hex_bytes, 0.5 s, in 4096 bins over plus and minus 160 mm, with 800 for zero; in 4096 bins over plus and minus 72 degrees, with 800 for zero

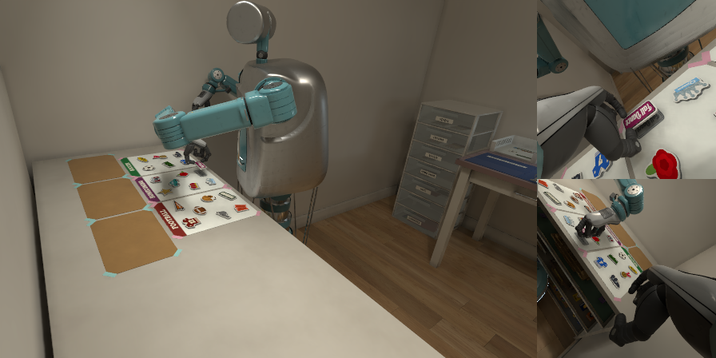R -288 403 1495, 0 100 0, -63 0 -78, 28, tips 16 17 106, 16 77 108, 6 43 74. L -252 504 1211, 0 100 0, -80 0 -60, 13, tips 18 -28 107, 18 -66 108, 7 -45 63. Base. Camera 535, 3 41 91, 100 -7 0

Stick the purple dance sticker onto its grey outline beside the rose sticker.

800800800800800800B648008008008008008008008008007FD7F58B28008007F2FFF800800800800800800800800800800800800
